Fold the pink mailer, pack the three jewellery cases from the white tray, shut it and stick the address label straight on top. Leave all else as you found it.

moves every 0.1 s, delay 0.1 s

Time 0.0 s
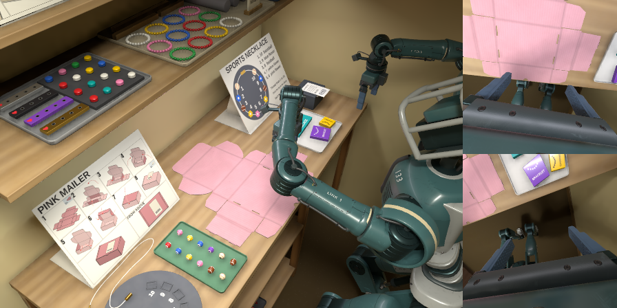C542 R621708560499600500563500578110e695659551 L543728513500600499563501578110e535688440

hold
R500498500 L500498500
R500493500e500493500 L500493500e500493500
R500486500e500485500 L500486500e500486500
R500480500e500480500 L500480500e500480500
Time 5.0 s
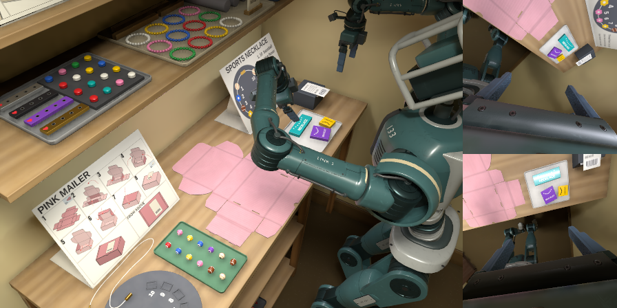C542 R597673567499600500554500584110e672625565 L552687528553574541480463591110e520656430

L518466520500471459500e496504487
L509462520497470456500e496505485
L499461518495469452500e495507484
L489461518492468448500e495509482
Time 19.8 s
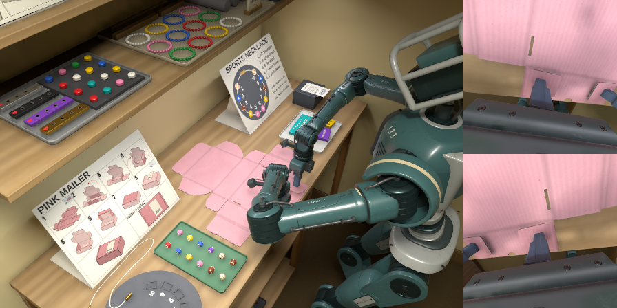C542 R556771512492599488553514583000e612694569 L536772478507599511553487584000e517690403

R499481500 L498475499e497483495
R496457503 L495452501
R482461517501500500500 L477463512499500501500
R469485533503500498500e492487497 L457490523497500502500
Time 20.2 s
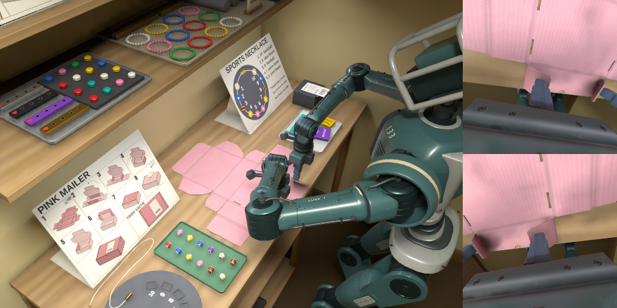C542 R553759515492599489553514583000e612688571 L532759480507599511553488584000e516683403

R466503545503500497500e493494496 L445506529496500502500
R472508551503499498500e497498498 L444510530496500502500
R478510553503499499500 L445511530496500503500
R480510552503500499500 L448512530497500503500
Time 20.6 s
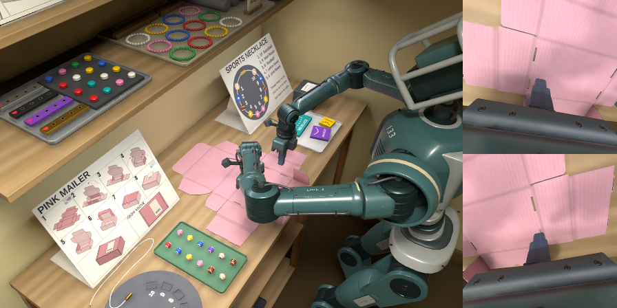C542 R541761536496600493553508584000e610687569 L509762493504600504554494584000e517685419

R480511554503500498500 L453521526496500503500
R481513552503500498500 L463529520496500503500
R482519548504500498500 L479526512
R485523539504500499500 L492518504
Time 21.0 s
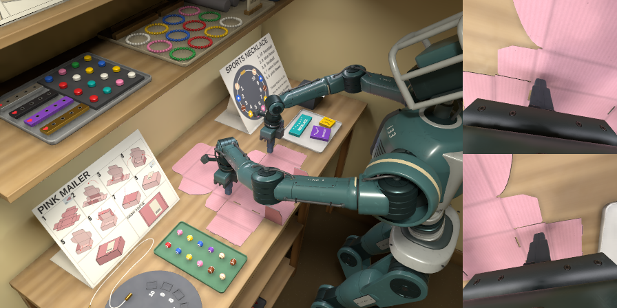C542 R533767558499600497553502584000e605691564 L493772501501600499554500584000e522692437

R492521522 L498509500
R497515508
R498509501501500500500
R498505500
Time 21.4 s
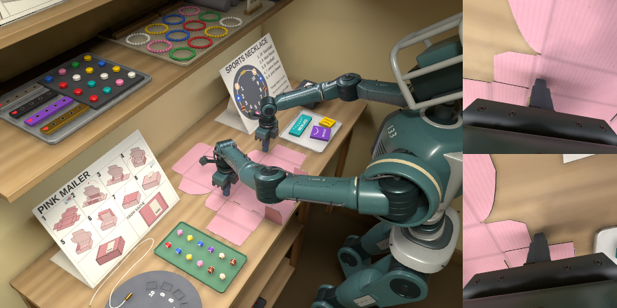C542 R531773564500600500554500584000e602694560 L493773502500600500554500584000e523693438

L500506499
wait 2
R496504497 L500508499
R493503494 L500509499
R491503491
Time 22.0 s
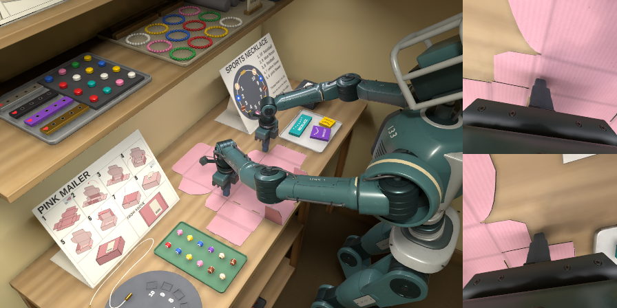C542 R531773564500600500554500584000e601694559 L493773502500600500554500584000e523693438

R491501490
R493494491e496493498
R494487492
R493481490497500502500
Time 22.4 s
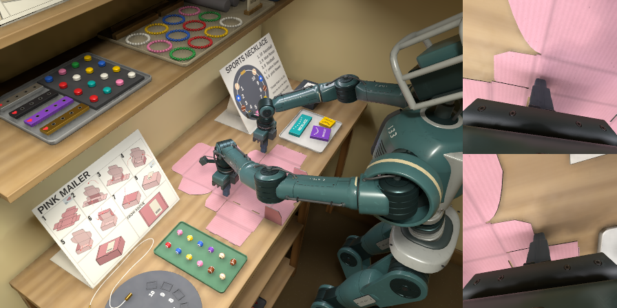C542 R529771562500600501554499584000e600692559 L493773502500600500553500585000e523693438

R493481488495499503500
R491481486494499504500
R489482482493500504500
R484487474493500504500
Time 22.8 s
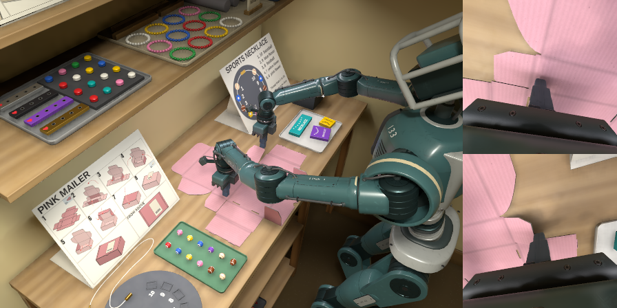C542 R527763559497600496553505584000e602689561 L492773502500600500553500585000e523693438

R479493466493500504500
R477505464
R479512470498500501500
R483521474
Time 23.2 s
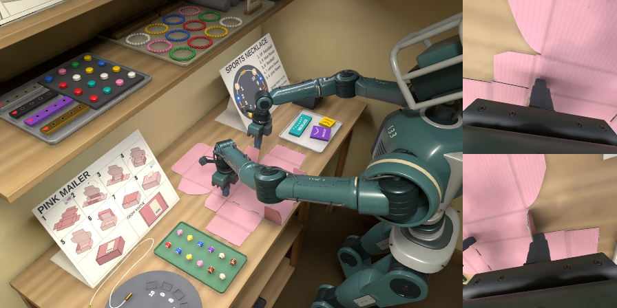C542 R519761546493599489553513584000e595691554 L492773502500600500553500585000e523693438

R487526480
R492523489
R497517496 L502508500
R499509500 L502501500
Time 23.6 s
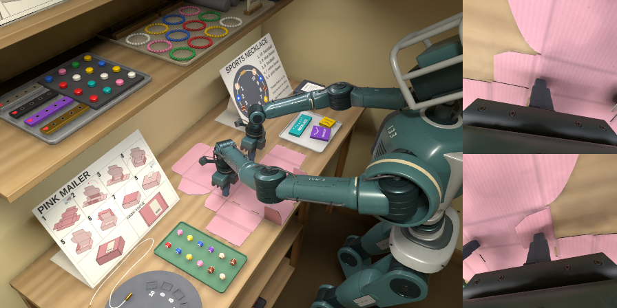C542 R515770539493599488553514584000e591696545 L492773502500600500553500585000e523693438

L499493496
R499503501 L485488476e489488478
R500505501e499499499 L469490455e486488465
R500507501 L464501449
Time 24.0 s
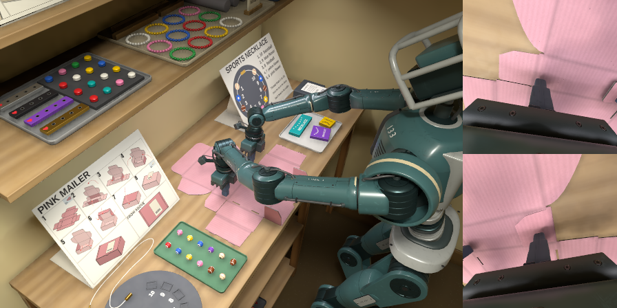C542 R515771539492599488553514584000e591696545 L488770495500600500554500584000e519690429

R500508501 L470510457
L482514475
L494513493
L501508504
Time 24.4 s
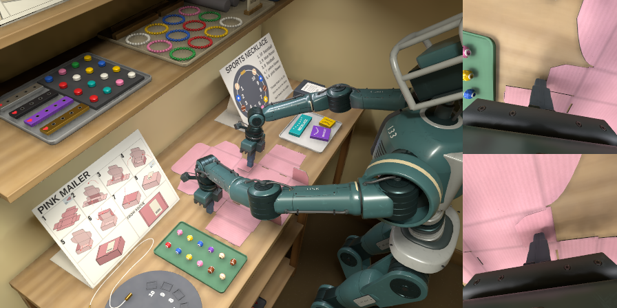C542 R514771539492599488553514584000e591696545 L478773480500600500554500584000e518692423

L503503507
L506503511
L507501512
L506495510
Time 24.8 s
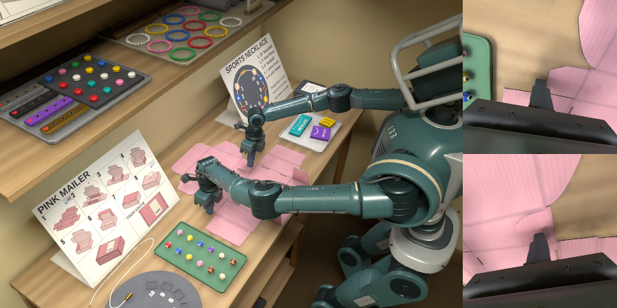C542 R514771539492599488553514584000e591696545 L479774481500600499553501585000e519692424

L506487510
L506481511503500498500
L507480513505500497500
L508481516506501496500e498489497
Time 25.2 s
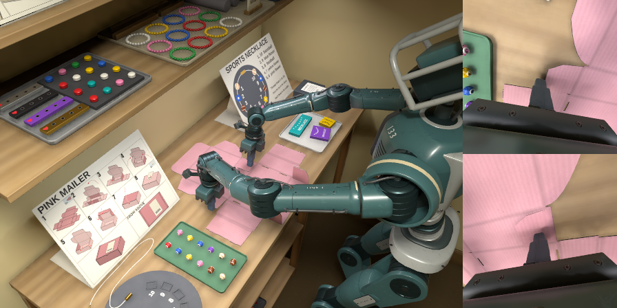C542 R514771540492599489553514584000e591696545 L480768483500600500553500585000e518689422

L511482519507501496500
L516487527507501496500
L521494534507501495500
L521504535
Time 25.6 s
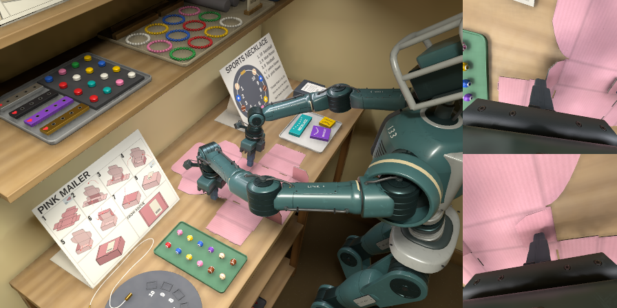C542 R514771540492599489553514584000e591696545 L485761491506599509553490584000e518687424

L518512531
L516521526
L512526520
L507524512
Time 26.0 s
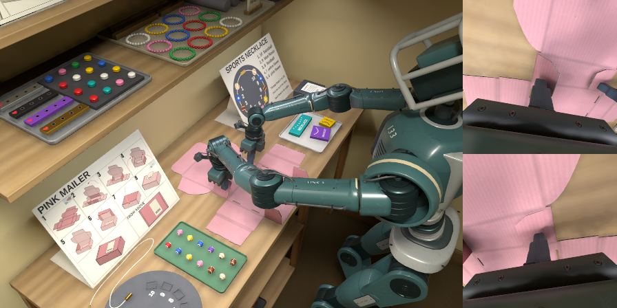C542 R514771540492599488553514584000e591696545 L493766503507599511553487584000e521692434

L501517504
L499509500
hold
L499502500
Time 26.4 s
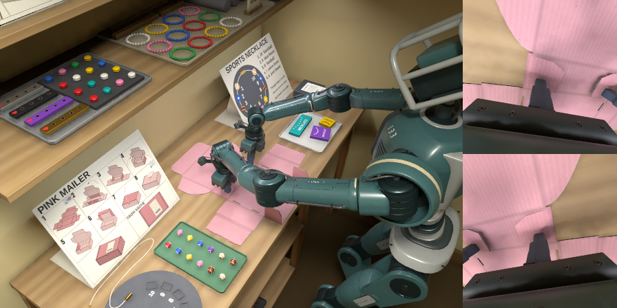C542 R514771540492599488553514584000e591696545 L494772505507599511553487584000e522694435

hold
R501503498 L499498500
R500480498 L499474500e493481494
R501457497500498500500 L500451499501500501512
R506459494501492502500 L510457494503499506500
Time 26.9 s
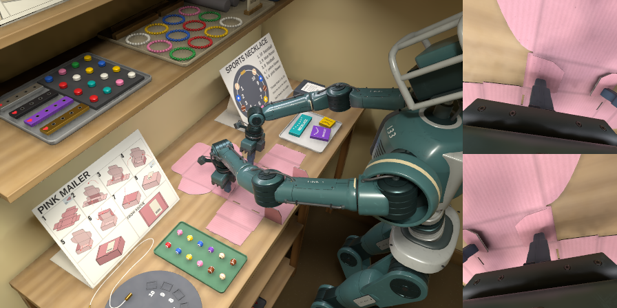C542 R514766539493599488553514584000e592691549 L494765505507599511553487584000e520688432

R511480488501484503500 L520479488504499511500
R511494485500481504500 L525492485505499513500
R511495485500480504512 L525492485506499514505
R515494482501476505500e511494514 L529493479507498516500
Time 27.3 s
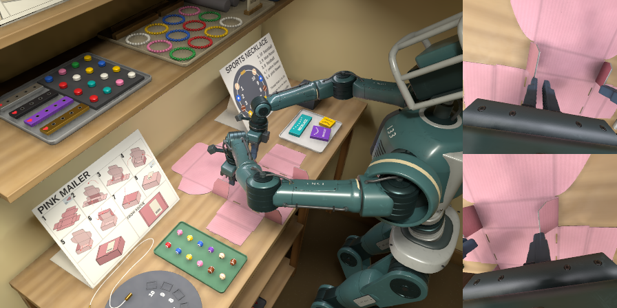C542 R518757534490599487532515594000e597688557 L502755500491598518554490584016e516681416

R518494478501471506500e510492514 L534496472509498519500
R521494475501468506506e512495513 L538498466510498522509e500499467
R523495472502465507500e512498512 L541498462510498525500e502506474
R525495470502462508505e511499511 L542497461511498526506e504518482
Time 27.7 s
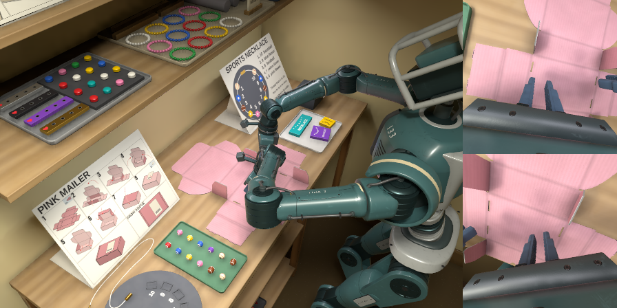C542 R526754524487598485488513598016e602686563 L516753487462588529554496584026e516680402

R526496469502460508500e509499509 L540498464511498524500e505529491
R526496469502459508505e507499507 L533497470510498520500e505529500
R527496469501458508500e507499506 L520498483506499512500
R524496472501462507500e503498503 L506499495502500505500
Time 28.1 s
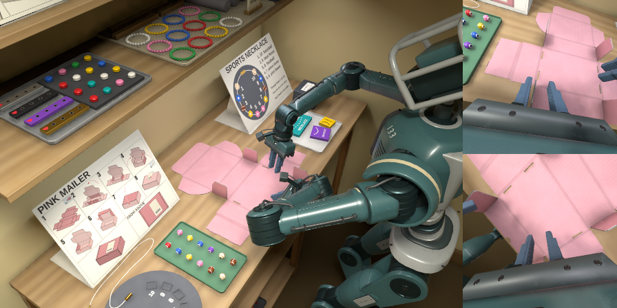C542 R537752511485597480433505574026e606685566 L532752472436566539552500585032e518691400

R514498483501478504500e501499501
L499501501
hold
hold
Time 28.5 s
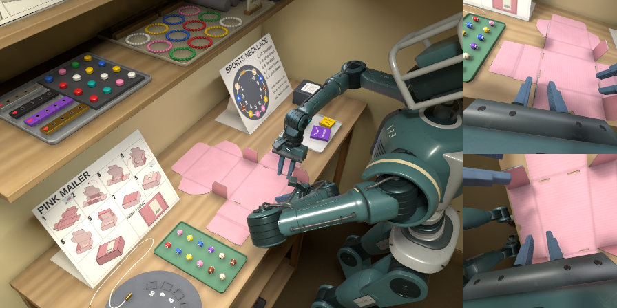C542 R543751505486597478415500552026e606685566 L532752472435564540552500585032e518691401

L500512499
L500525497500500500494
L500531498
L501529500500500500491e502513505
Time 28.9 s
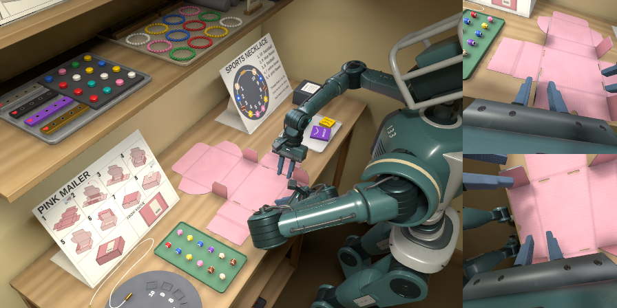C542 R542751505486597478415500553026e606685566 L532759472434564539552501585027e519696401

L501525501
L501519501500500500478
L501511501
hold
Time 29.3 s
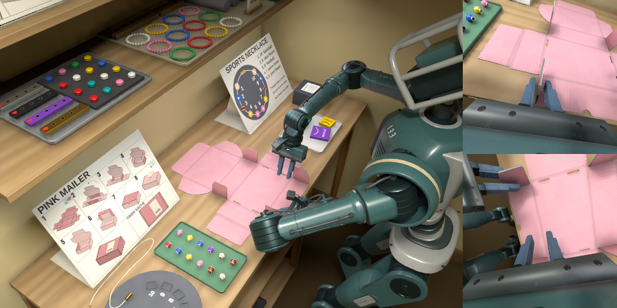C542 R542751505486597478415500553026e606685566 L533769472434564540552501585009e520700403

hold
hold
hold
L499499500499500497500
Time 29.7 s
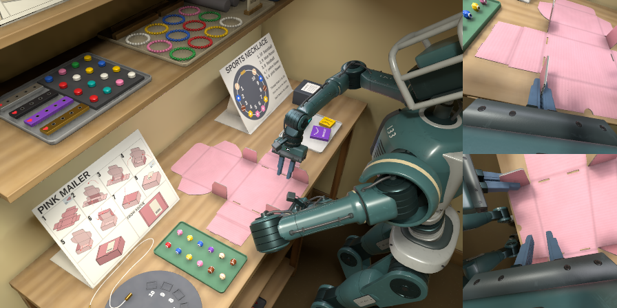C542 R542751505486597478415500553026e606685566 L533769472435564540552500585002e520700403

L496497501492500487500
L494494502485500477500
L493494503482500472500
L493494504482499471500
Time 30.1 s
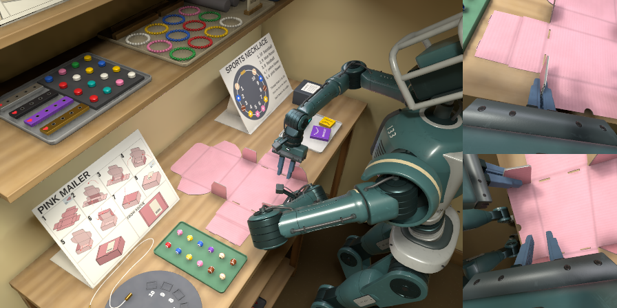C542 R542751505486597478415500553026e606685566 L531767473456586527553501585002e518689400

L494496504482499470500
L493497505481499470500
L493499505481499470500
L492500505481500469500
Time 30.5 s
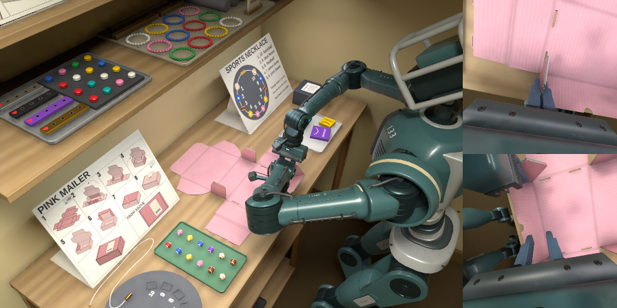C542 R543751505486597478415500553026e606685566 L527764475496600502553501585002e516681406

L492502505481500470500
R500500500 L493503505481500471500
R499500497 L494505504483500474500
R496500493 L495506503485500477500
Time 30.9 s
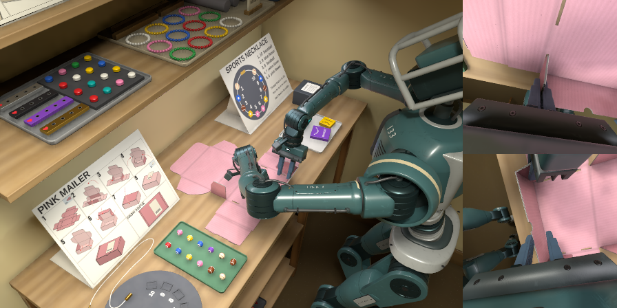C542 R542751504486597478415500553026e606685566 L523764478538590476553500585002e517687423

R494500490 L496506502487500480500
R492506487 L498505501491500486500
R490514483500500500496
R492521485
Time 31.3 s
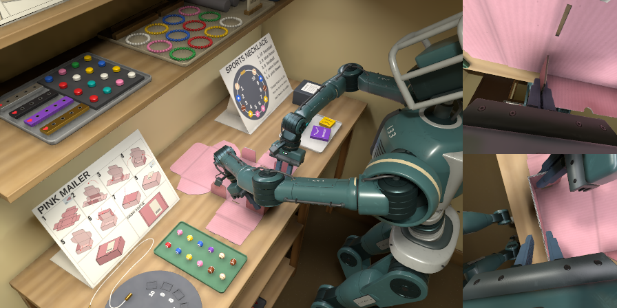C542 R539754499486597478415500553025e601687561 L522765479554577466553500585002e522693435

R495523491500500500475
R498517497
R500508499
hold
